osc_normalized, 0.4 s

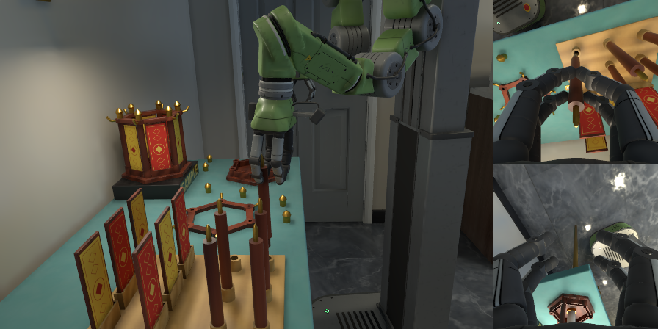R 152 -615 192, 0 0 -100, -90 43 0, 51, tips 18 -33 147, 18 33 147, -18 32 146, -18 -32 146. L 372 399 210, 8 -3 -100, 39 92 0, 0, tips 18 6 146, 18 -7 146, -18 -16 146, -18 17 147. Base. Camera 422 1071 455, 0 -95 -31, -100 2 -6

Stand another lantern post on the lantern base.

[0.000, 0.000, 0.000, 0.000, 0.000, 0.000, 0.20, 0.000, 0.000, 0.000, 0.000, 0.000, 0.000, 0.000, 0.000, 0.000, 0.000, 0.000, 0.000, 0.182, -0.378, 0.055, 0.007, 0.014, -0.261, 0.99, 0.000, 0.000, 0.000, 0.000, 0.000, 0.000, 0.000, 0.000, 0.000, 0.000, 0.000, 0.000, 0.000, 0.000, 0.000]
